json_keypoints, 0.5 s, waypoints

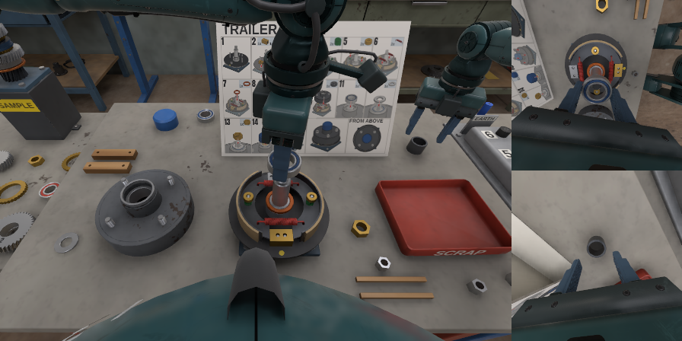R 573 -408 65, -1 0 -100, -46 -89 0, 58. L 370 -42 183, -1 0 -100, -97 26 1, 51. Base. Camera 108 0 451, 66 0 -75, 0 -100 0
{"right": {"points": [574.7, -407.8, 184.7, 591.3, -373.0, 64.6, 555.6, -442.1, 64.8]}, "left": {"points": [370.9, -42.9, 303.3, 335.1, -33.1, 183.7, 404.1, -51.7, 182.8]}, "base": [0.0, 0.0, 0.000]}

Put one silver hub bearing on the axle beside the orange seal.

{"right": {"points": [583.2, -413.2, 175.5, 601.7, -379.2, 55.5, 562.8, -446.6, 55.6]}, "left": {"points": [371.1, -42.6, 304.1, 338.1, -33.7, 184.4, 401.7, -50.8, 183.7]}}
